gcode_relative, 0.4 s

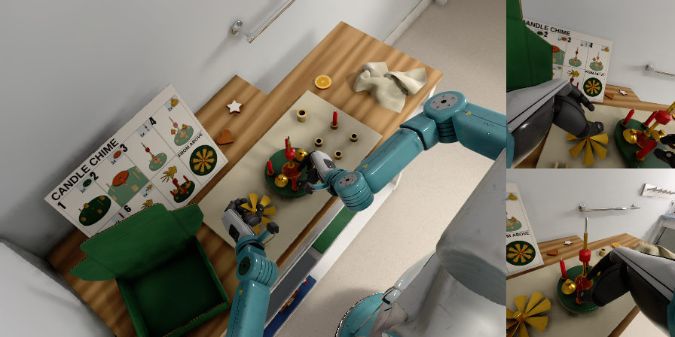R 497 -31 962, 46 38 -81, 64 -76 1, 14, tips 15 26 124, 15 67 125, 6 43 74. L 524 119 984, 30 -75 -59, -93 -36 0, 16, tips 15 -25 124, 15 -68 125, 7 -44 74. Base. Camera 117 328 2027, 40 -24 -88, -69 -72 -12

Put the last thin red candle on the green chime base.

T1 G91 G1 X-16.2 Y-79.4 Z6.2 A3.8 B-3.7 C2.7 S13.4
T2 G91 G1 X0.0 Y0.0 Z0.0 A0.0 B0.0 C0.0 S15.0
